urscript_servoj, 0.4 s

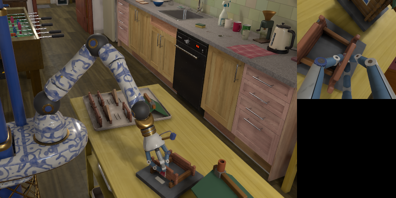R joints 3 38 -47 113 52 15 76, 439 -388 80, 21 -47 -85, -94 -35 -4, 14, tips 0 -17 147, 12 8 145, -11 8 145. Torso joints 533. Base. Camera -30 -1207 900, 38 79 -47, 91 -41 4
servoj([0.0494, 0.6677, -0.8126, 1.9760, 0.9116, 0.2571, 1.3319])
rq_move(230)
set_thumb([0.000, -0.017, 0.147])
set_index([0.012, 0.008, 0.145])
set_middle([-0.011, 0.008, 0.145])
set_torso([0.533])
set_base([0.000, 0.000, 0.0000])

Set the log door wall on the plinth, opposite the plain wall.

servoj([0.0955, 0.6793, -0.7495, 1.9793, 0.9410, 0.2129, 1.3008])
rq_move(255)
set_thumb([0.000, -0.012, 0.145])
set_index([0.010, 0.006, 0.144])
set_middle([-0.009, 0.005, 0.144])
set_base([0.000, 0.000, 0.0001])
